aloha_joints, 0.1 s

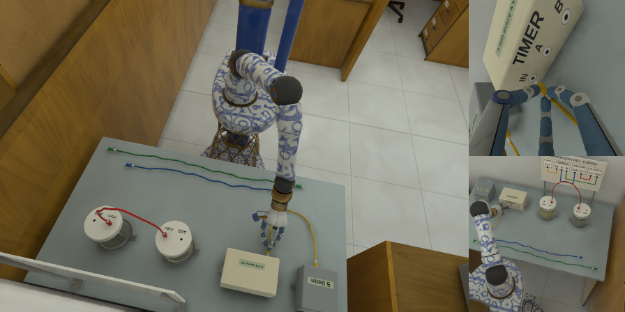R joints -33 59 -5 95 55 -23 153, 657 235 45, 71 -1 -71, -71 1 -71, 11, tips 0 -21 146, 9 3 147, -10 4 147. Torso joints 572. Base. Camera 951 82 1102, -52 -4 -85, -19 98 7
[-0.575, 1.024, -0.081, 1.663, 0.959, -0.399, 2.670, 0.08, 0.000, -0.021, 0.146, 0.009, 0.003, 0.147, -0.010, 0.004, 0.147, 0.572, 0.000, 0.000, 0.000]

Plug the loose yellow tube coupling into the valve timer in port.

[-0.569, 1.031, -0.082, 1.647, 0.949, -0.397, 2.665, 0.00, 0.000, -0.022, 0.146, -0.002, 0.003, 0.142, 0.000, 0.003, 0.142, 0.572, 0.000, 0.000, 0.000]
